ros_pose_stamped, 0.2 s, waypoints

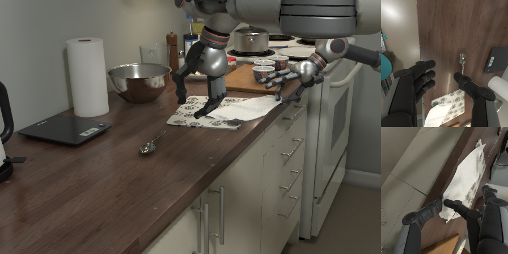R 555 -223 31, 59 43 -68, 48 49 73, 0, tips 0 -12 143, 23 79 145, 0 6 143, -23 80 145. L 636 278 154, 34 -2 -94, 94 -6 34, 37, tips 0 28 144, 23 -26 147, 0 -26 147, -23 -26 146. Base. Camera 225 1188 465, 39 -85 -35, -91 -41 -2
right_pose: {position: {x: 0.5554, y: -0.2228, z: 0.0314}, orientation: {x: 0.368, y: 0.840, z: 0.345, w: 0.200}}
right_gripper: {position: 0.0000}
right_thumb: {thumb_x: 0.0000, thumb_y: -0.0117, thumb_z: 0.1431}
right_index: {index_x: 0.0230, index_y: 0.0793, index_z: 0.1449}
right_middle: {middle_x: 0.0000, middle_y: 0.0057, middle_z: 0.1432}
right_ring: {ring_x: -0.0230, ring_y: 0.0796, ring_z: 0.1448}
left_pose: {position: {x: 0.6356, y: 0.2779, z: 0.1536}, orientation: {x: 0.717, y: 0.676, z: 0.119, w: 0.123}}
left_gripper: {position: 0.0366}
left_thumb: {thumb_x: 0.0000, thumb_y: 0.0279, thumb_z: 0.1444}
left_index: {index_x: 0.0230, index_y: -0.0264, index_z: 0.1471}
left_middle: {middle_x: 0.0000, middle_y: -0.0264, middle_z: 0.1471}
left_ring: {ring_x: -0.0230, ring_y: -0.0263, ring_z: 0.1463}
base: {forward: 0.0000, left: 0.0000, turn_left: 0.000}

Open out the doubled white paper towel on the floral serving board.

right_pose: {position: {x: 0.5618, y: -0.2055, z: 0.0714}, orientation: {x: 0.323, y: 0.886, z: 0.233, w: 0.239}}
right_gripper: {position: 0.0002}
right_thumb: {thumb_x: 0.0000, thumb_y: -0.0078, thumb_z: 0.1415}
right_index: {index_x: 0.0230, index_y: 0.0799, index_z: 0.1446}
right_middle: {middle_x: 0.0000, middle_y: 0.0005, middle_z: 0.1411}
right_ring: {ring_x: -0.0230, ring_y: 0.0801, ring_z: 0.1444}
left_pose: {position: {x: 0.6362, y: 0.2774, z: 0.1530}, orientation: {x: 0.720, y: 0.674, z: 0.115, w: 0.123}}
left_gripper: {position: 0.0362}
left_thumb: {thumb_x: 0.0000, thumb_y: 0.0275, thumb_z: 0.1443}
left_index: {index_x: 0.0230, index_y: -0.0263, index_z: 0.1472}
left_middle: {middle_x: 0.0000, middle_y: -0.0263, middle_z: 0.1472}
left_ring: {ring_x: -0.0230, ring_y: -0.0269, ring_z: 0.1472}
base: {forward: 0.0000, left: 0.0002, turn_left: 0.000}
